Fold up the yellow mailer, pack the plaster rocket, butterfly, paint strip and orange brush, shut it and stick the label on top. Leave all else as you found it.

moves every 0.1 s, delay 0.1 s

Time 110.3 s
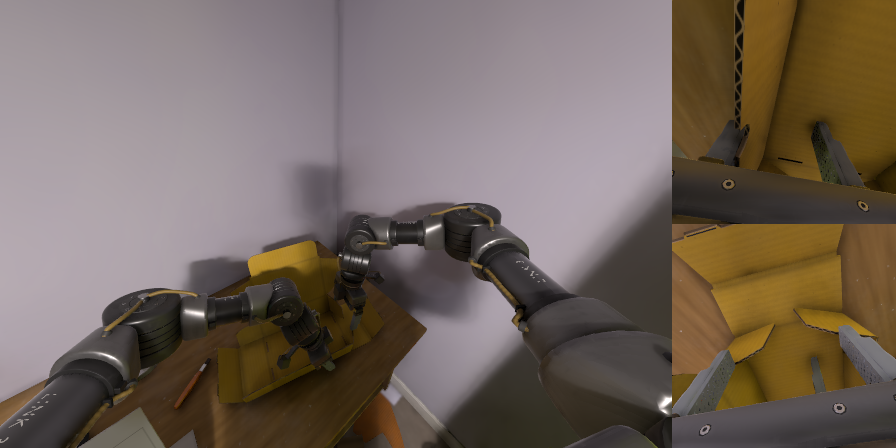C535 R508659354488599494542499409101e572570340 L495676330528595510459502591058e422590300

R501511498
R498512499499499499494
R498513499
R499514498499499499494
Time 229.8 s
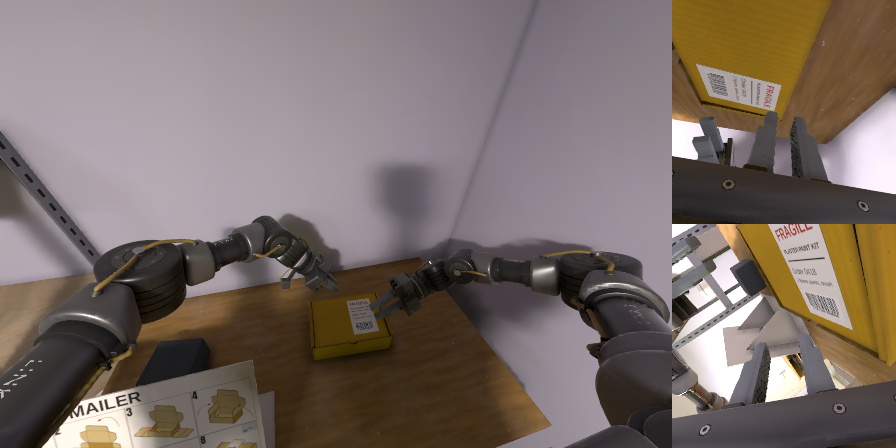C535 R527644347415543469549586486029e621579320 L499640368558581510484499599015e426566308

R492504522516497466500 L458468507499500505500
R492506518516497466504 L458468506499500505500
R492506516516498467500 L458468506499500505500
R492507514515498467500 L468476505499500504500
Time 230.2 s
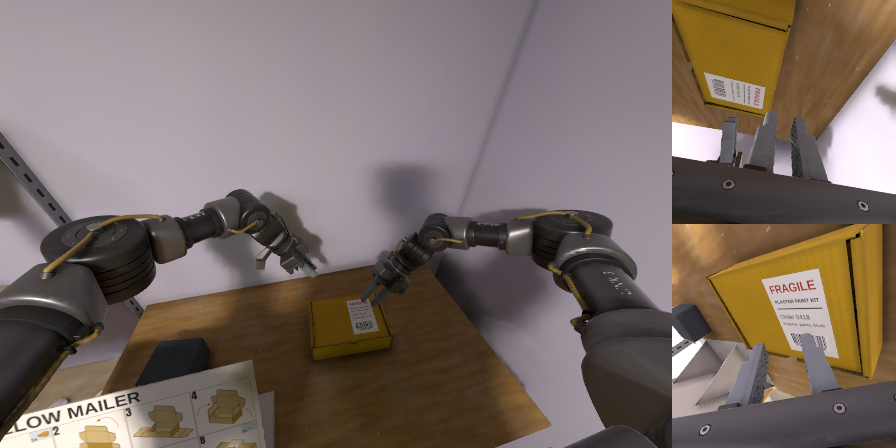C535 R524646357446582480583556505033e607565332 L482627371552585509484500599015e418555308

R493507514515498467500 L484488502
R493511513513498471503
R494520510510498478500e439495513
R496521505506499486500e457503508
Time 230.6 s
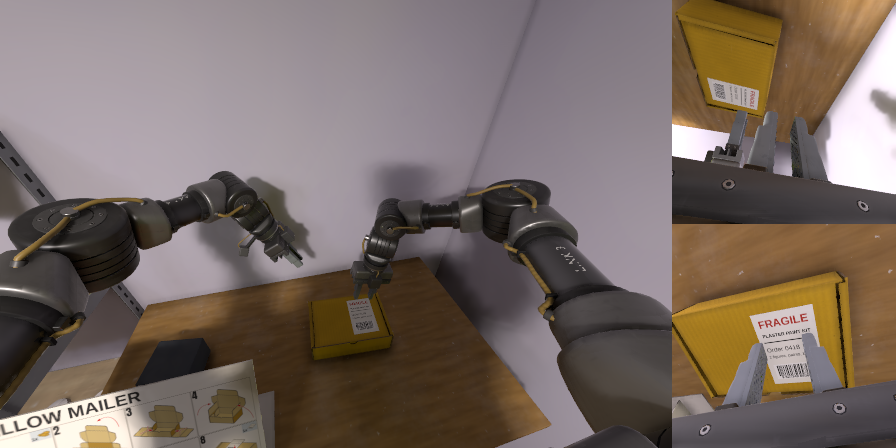C535 R521650364490600499598510515036e577556343 L474621373550586508484500599015e417549307

R498513501
R500504498501500498500 L501500498
hold
hold
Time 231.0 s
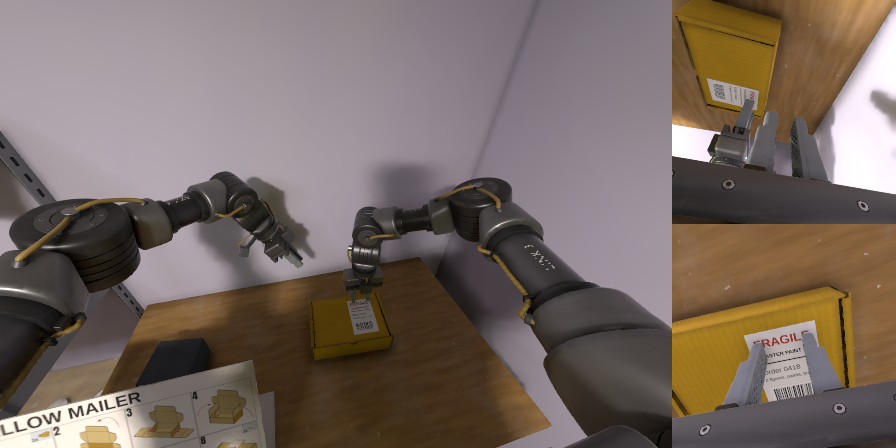C535 R520655365500600503599500516036e572557343 L474621372549587508484500599015e417549307

R500506499
R500511499
R500514499
R500513499
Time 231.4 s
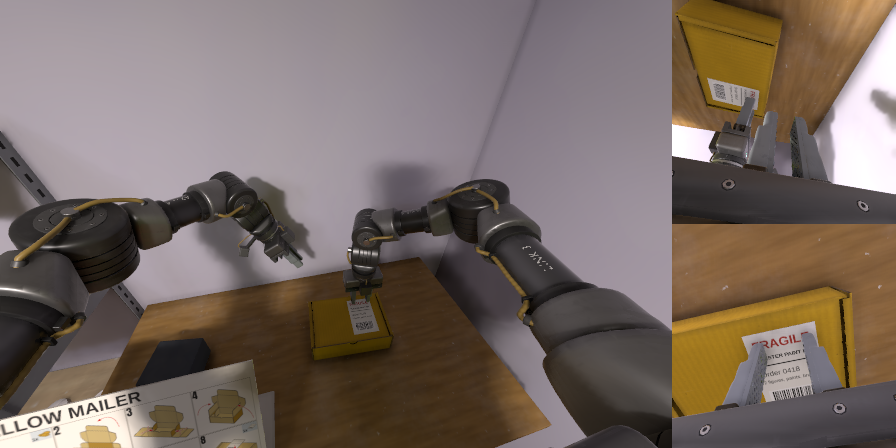C535 R520657365500600504599500516036e571558343 L474621373549587508484500599015e417549307

R500509498
R500503498
R501497497
R501492495
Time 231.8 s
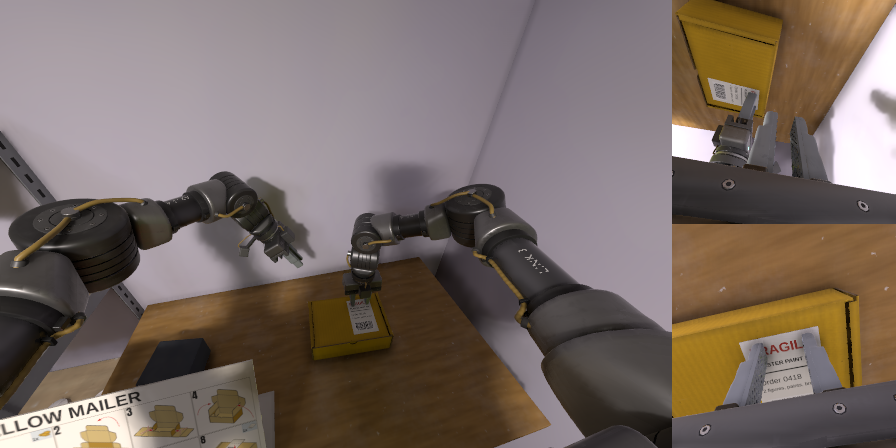C535 R520660365500600504599500516036e570560344 L474621373549587508484500599015e417549307

R503492486
R504497477
R503506480
R501511490
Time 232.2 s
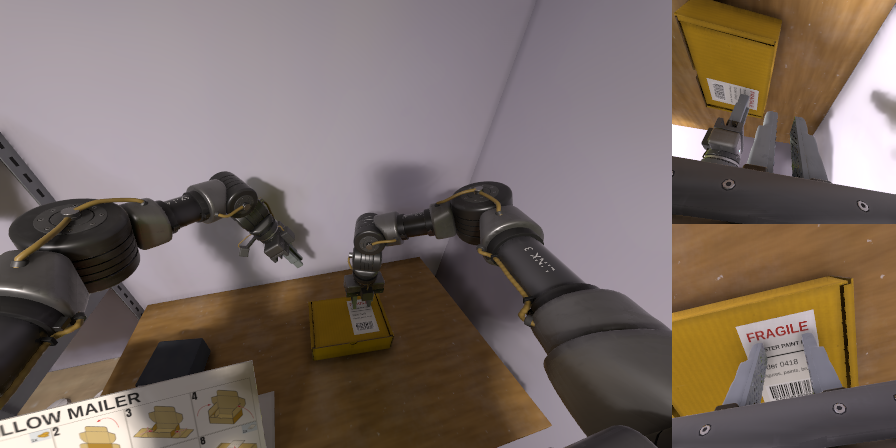C535 R521657360500600504599500516036e573559343 L474621372549587508484500599015e417549307

R500510497
R500503499
R500498498
R501492496
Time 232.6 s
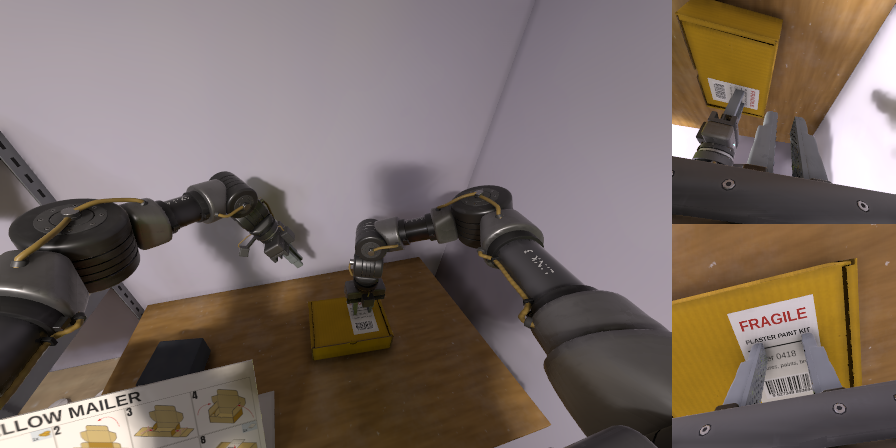C535 R521660358500600504599500516036e574561343 L474621373549587508484500599015e417549307

R502492486
R504497477
R504506480
R502511489
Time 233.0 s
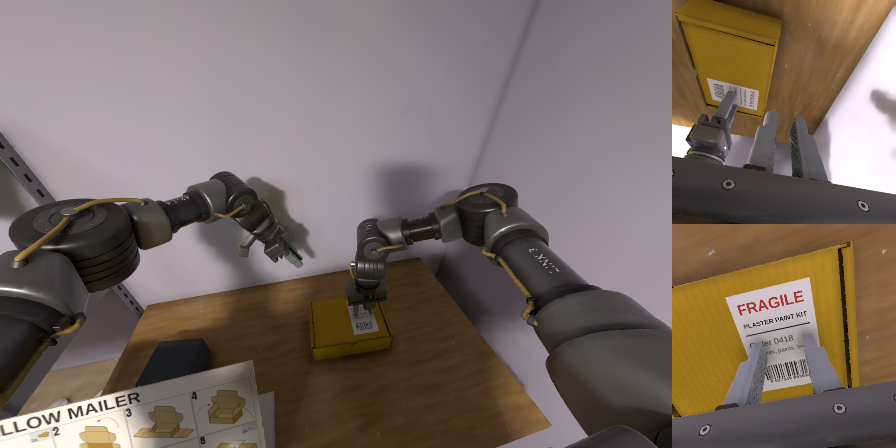C535 R522658353500600504599500516036e576560343 L474621372549587508484500599015e417549307

R501510497
R500504499
R500498498
R501492496
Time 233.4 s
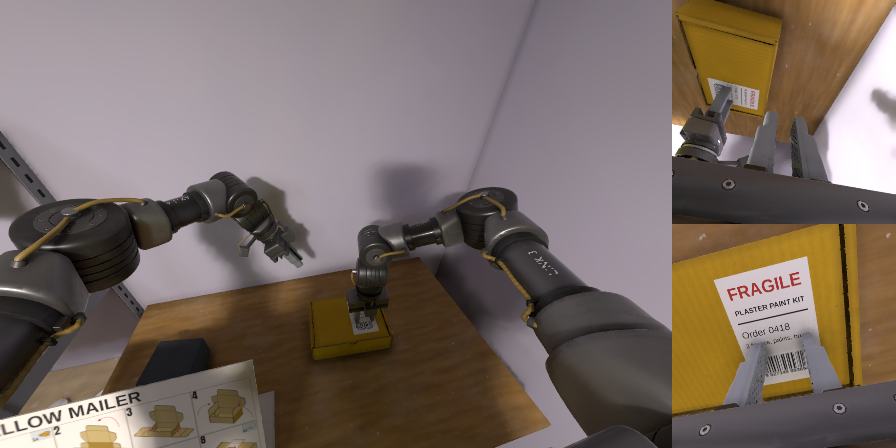C535 R523660351500600504599500516036e576562343 L474621373549587508484500599015e417549307

R502492487e502494500
R504497477e502496500
R503506479
R502511490
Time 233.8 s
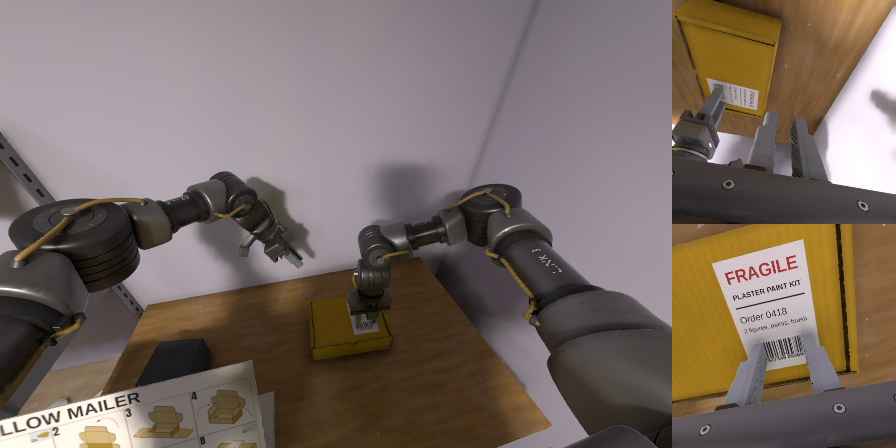C535 R523658346500600503599500516036e577559342 L474621372549587508484500599015e417549307

R500509498
R500505500
hold
hold
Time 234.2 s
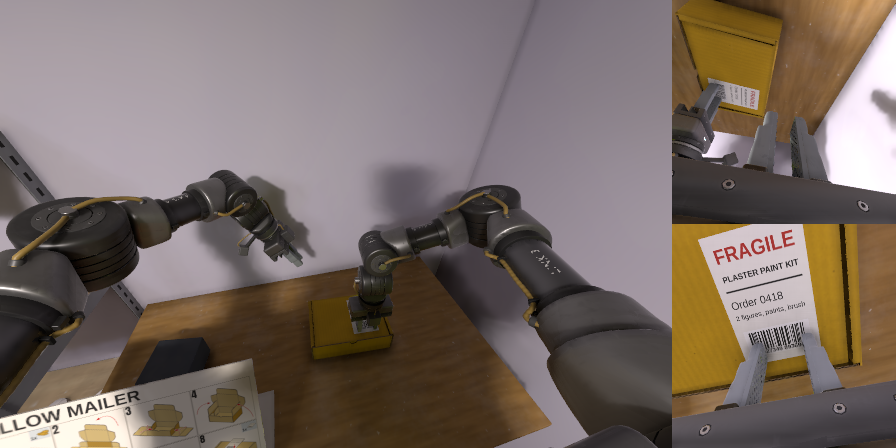C535 R524659344500600504599500516036e577560343 L474620373549587508484500599015e417549307

R504487501500500500534 L500501500500500500540
R510470504 L500501500500500500540
R523459510 L500500499500500500540
R536462514 L501499497500500500540
R543464517 L501499497500500500531
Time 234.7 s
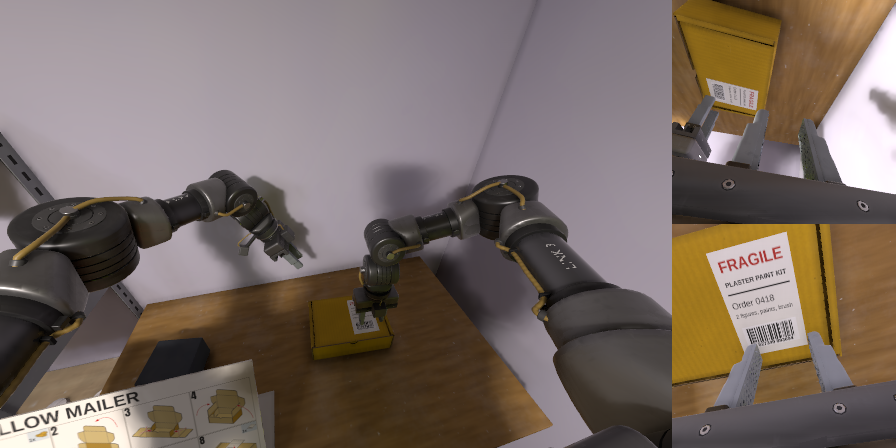C535 R528650345500600503599500516054e583554341 L474620372550586508484500599039e417549306

R545465519
R544465520e537474482
R540468518e529470482
R525479511e517478488
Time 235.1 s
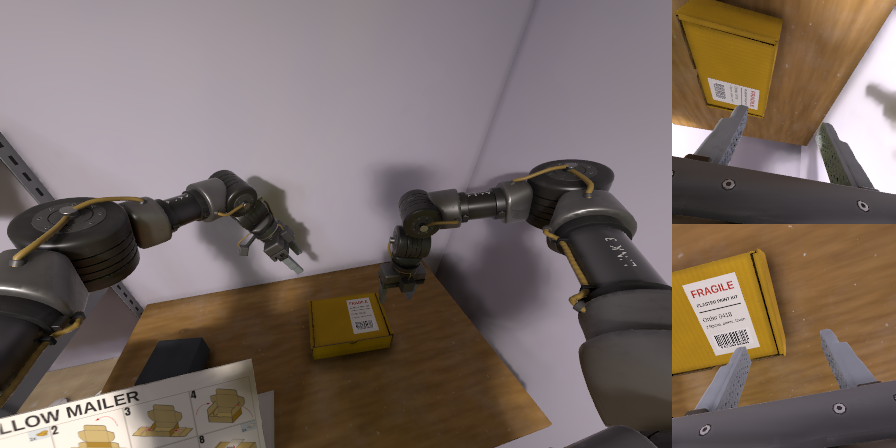C535 R545635353499600503599500516070e600544335 L474620372550587508484500599070e417549307

R510492503e504491496
hold
hold
hold
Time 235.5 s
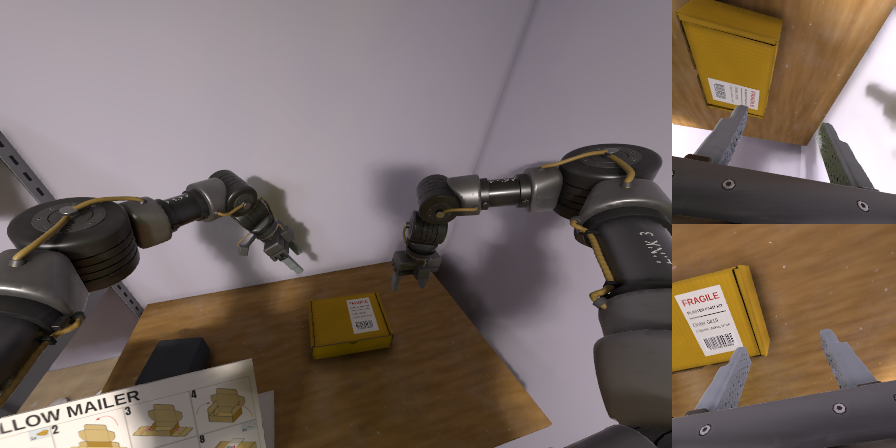C535 R552630356499600503599500516070e605538332 L474620373550586508484500599070e417549307

hold
hold
L501499498
hold
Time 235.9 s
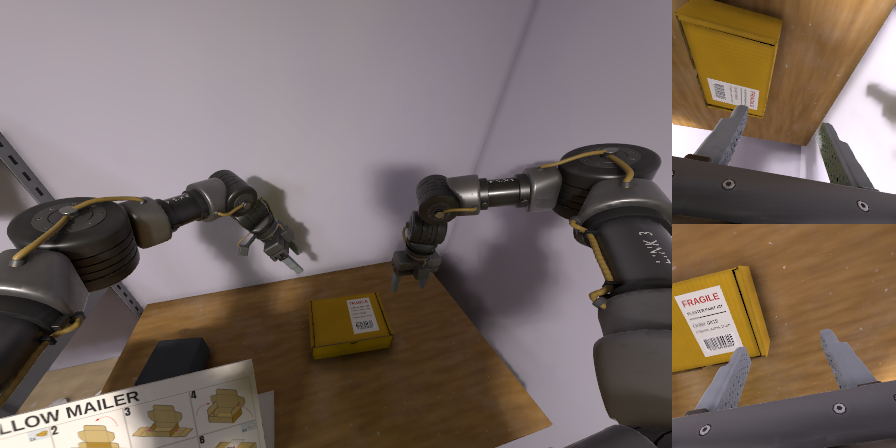C535 R552630356499600503599500516070e604538331 L474620373550587508484500599070e417549307

hold
hold
hold
hold
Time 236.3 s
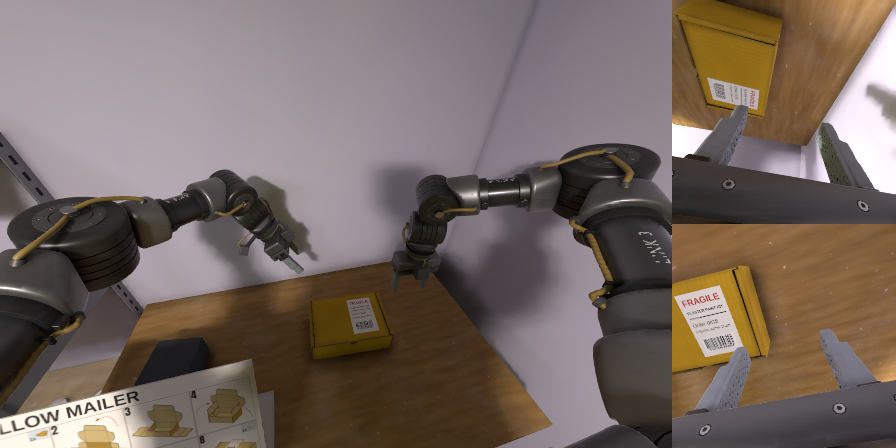C535 R552630356500600503599500516070e604538331 L474620372550587508484500599070e417549307

hold
hold
hold
hold
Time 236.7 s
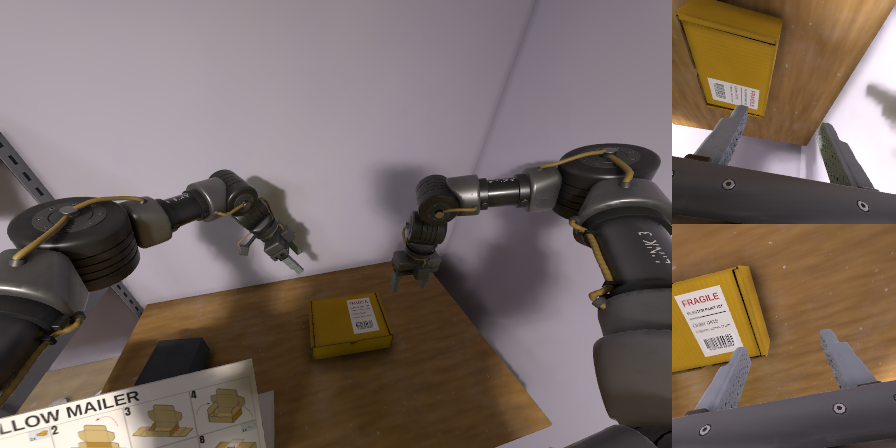C535 R552630356500600503599500516070e604538331 L474620373550586508484500599070e417549307

done
